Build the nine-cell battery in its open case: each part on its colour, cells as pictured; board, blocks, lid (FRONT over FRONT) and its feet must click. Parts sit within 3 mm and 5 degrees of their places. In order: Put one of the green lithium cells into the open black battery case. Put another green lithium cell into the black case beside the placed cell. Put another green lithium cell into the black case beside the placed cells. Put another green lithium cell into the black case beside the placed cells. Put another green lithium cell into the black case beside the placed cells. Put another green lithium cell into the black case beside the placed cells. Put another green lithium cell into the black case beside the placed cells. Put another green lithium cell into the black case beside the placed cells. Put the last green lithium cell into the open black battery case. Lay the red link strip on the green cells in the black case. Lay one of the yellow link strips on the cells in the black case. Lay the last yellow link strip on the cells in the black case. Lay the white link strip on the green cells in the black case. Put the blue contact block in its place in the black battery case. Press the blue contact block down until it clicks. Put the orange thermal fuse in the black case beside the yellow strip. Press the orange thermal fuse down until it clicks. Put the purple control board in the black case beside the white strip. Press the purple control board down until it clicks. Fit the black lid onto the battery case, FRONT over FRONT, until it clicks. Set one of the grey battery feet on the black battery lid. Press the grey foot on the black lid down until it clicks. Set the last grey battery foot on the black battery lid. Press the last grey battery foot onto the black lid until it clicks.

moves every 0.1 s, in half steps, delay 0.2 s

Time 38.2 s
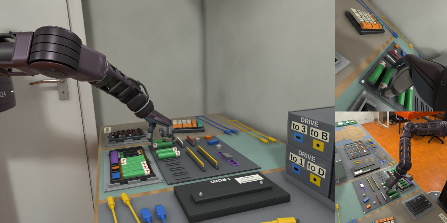C512 R492567437500600500597500526040t513503605i513575605m505537559r492534553l482533548e445495374

R452466450
R434480428m500500498r500500498l500500498e471476417
R426490419m500500498r500500498l500500498
R425498424
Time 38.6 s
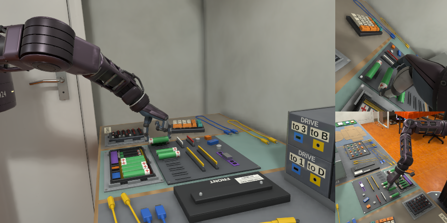C512 R488560433500600500597500526041t513503605i512575605m505537555r492534550l483534545e444491367

R431500431
R448512447m500501499r500501499l500501499
R469522467
R484520485
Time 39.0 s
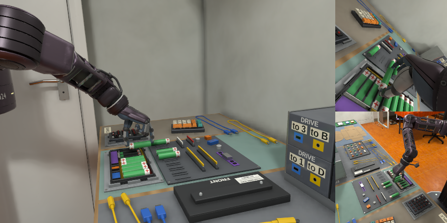C512 R475559418500600500597499526041t513503605i512575605m505537554r492534549l482534544e437489351

hold
Rr499501499
hold
hold
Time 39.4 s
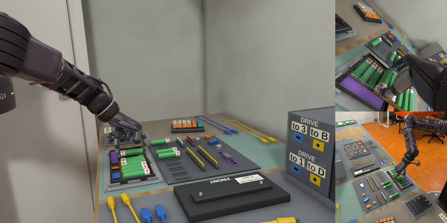C512 R471563414500600500597500526041t513503605i512575606m505538553r492535548l482535543e434492346

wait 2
R498504500502500493500
R498508500503500487500
R498512500503500487500
R496514501502500491500
R494510501
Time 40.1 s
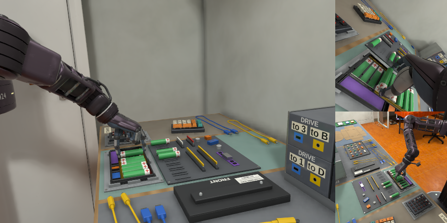C512 R471563414504600501596496526041t513503605i512575605m505538553r491535547l482535543e434493346

R492508500
R496504501498500507500
R500506502495500514500
R503506503497500513500
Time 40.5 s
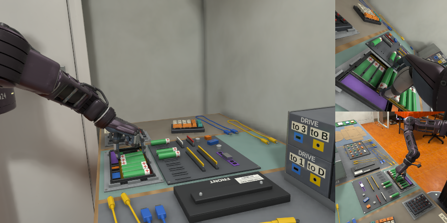C512 R471565413507600502596492526041t513503605i512575606m505538553r491535547l482535543e433496345

hold
R498502500
hold
hold
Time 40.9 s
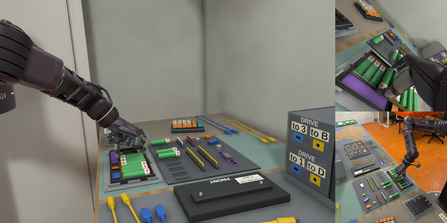C512 R471566414501600500597499526041t512503605i512576605m505538553r491535547l482535543e434494347

R499502502499500502500t500507500i500493500
R500500502t500501500i499500500
Rt500498500i500502500
R500494500t500496500i500504500
R507478502t500496500
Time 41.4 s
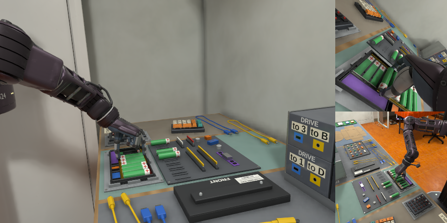C512 R471566414500600500597500526042t512502605i512576605m505538553r491535547l482535543e434494347

R519462503i500503500
R555464507m500499504r500500503l500500502e508470516
R587476509i501502500m500500505r500499503l500499503e519478534
R610490510t501499500m500500505r500499506l501498505e526488547
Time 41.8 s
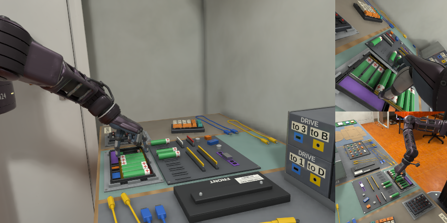C512 R472563414500600500597500526048t512498604i512580605m505538553r491535547l482535543e434492347

R610496510t500499500m500500505l500499503e527500551
R586508507t500499500m500499504r500499504l500500503e524508546
R557516506m500499503l500500501
R526516504m500500502r500500502l500500501
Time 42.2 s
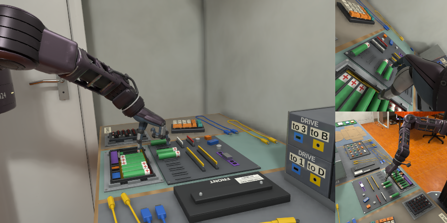C512 R490560415499600500597501526050t513497604i513582605m505537559r491534553l482533547e438489354

R509508502l500500501
hold
hold
hold
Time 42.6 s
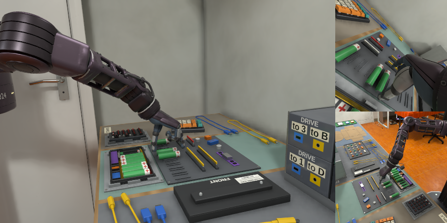C512 R498563416500600500597500526050t512496604i513582605m505537562r491534555l482533549e440491358

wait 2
R498508500t500505500i500495500l501499501
R498516500
R498522500t500505500i500495500
R498520500t500504500i500495500
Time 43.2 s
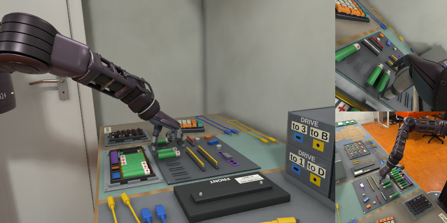C512 R498564416500600500597500526047t512499605i513579605m505537562r491534555l482533550e440491358

R498512500t500505500i500495500
R498506500t500502500i500498500
Rt500507501i500493501m500500499r500500499l500500499
Rt501513500i501488500m500500497r500500497l500500498
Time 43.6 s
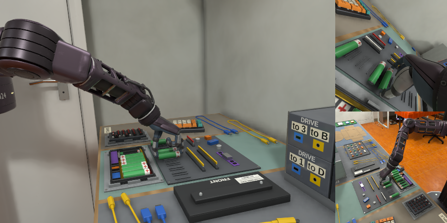C512 R498567415500600500597500526042t512502604i513576605m505537562r491534555l482533550e441494359

Rt501515500i501486500l501500498
R498498500i501486500m500500497l501500498
R496482501m500500497r500500498l501500498
R490466502r500500498
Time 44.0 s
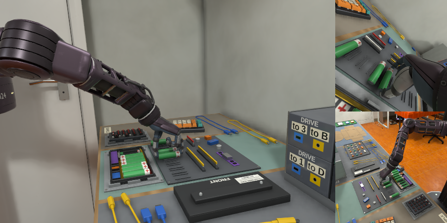C512 R498567415500600500597500526041t513503605i513575605m505537560r491534553l482533548e441494359

R465458507m500500497r500500498l500500498
R436464510e485472473
R410476512m500500498r500500498l500500498
R401488515m500500498r500500498
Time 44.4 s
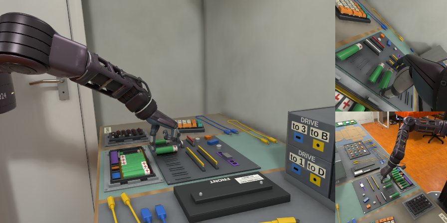C512 R495562416500600500597500526041t513503605i513575605m505537556r492534551l482533546e440491357

R401496515
R410502512
R435512510m500501498r500501499l500501499e497506495
R457522509
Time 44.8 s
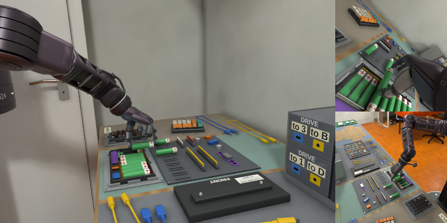C512 R477559418500600500597500526041t513503605i513575605m505537554r492534549l482533544e437489352

R481518505
R492508502
Rt500514500r500501499l500501499
hold
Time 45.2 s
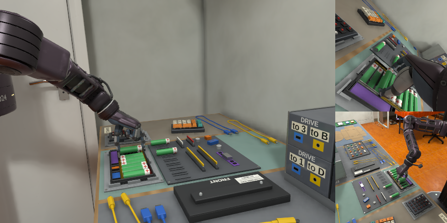C512 R470563419500600500597500526041t513503605i513575605m505538552r492534548l482534544e437491351

hold
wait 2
R498502500502500493500
R496506499503500487500
R496512499503500487500
